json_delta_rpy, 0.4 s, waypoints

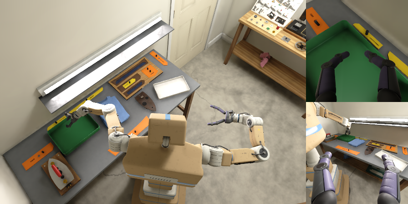R 367 -282 332, 9 98 -17, 99 -10 -4, 126, tips 0 -74 146, 0 74 147. L 259 803 87, -18 68 -71, 97 26 0, 38, tips 0 27 146, 0 -27 146. Base. Camera -394 -3 1684, 51 8 -86, 16 -99 0

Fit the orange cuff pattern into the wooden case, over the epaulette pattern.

{"right": {"position": {"x": 0.0, "y": 1.2, "z": 0.4}, "rotation": {"roll": 0.0, "pitch": 0.0, "yaw": -0.1}}, "left": {"position": {"x": 0.9, "y": -0.2, "z": -0.3}, "grip": 0.31, "thumb": {"thumb_x": 0.0, "thumb_y": -0.1, "thumb_z": 0.0}, "index": {"index_x": 0.0, "index_y": -0.6, "index_z": 0.0}}, "base": {"forward": -82.3, "left": 63.7, "turn_left": 4.9}}
